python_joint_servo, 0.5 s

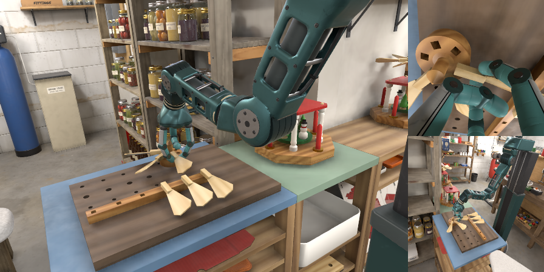R joints -20 19 89 -13 -71 -155, 530 147 862, -2 7 -100, -100 7 2, 22, tips 0 29 107, 11 7 153, -14 8 154. Torso joints 722. Base. Camera -216 317 1213, 88 -30 -36, -35 -94 -6
arm.servo_j([-0.345, 0.340, 1.546, -0.225, -1.242, -2.697])
arm.gripper.move(0.022)
arm.move_thumb(0.000, 0.029, 0.107)
arm.move_index(0.011, 0.007, 0.153)
arm.move_middle(-0.014, 0.008, 0.154)
torso.move(0.722)
base.move(0.000, 0.000, 0.000)

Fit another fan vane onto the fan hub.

arm.servo_j([-0.427, 0.388, 1.471, -0.460, -1.357, -2.301])
arm.gripper.move(0.007)
arm.move_index(0.001, 0.000, 0.148)
arm.move_middle(-0.004, 0.002, 0.150)
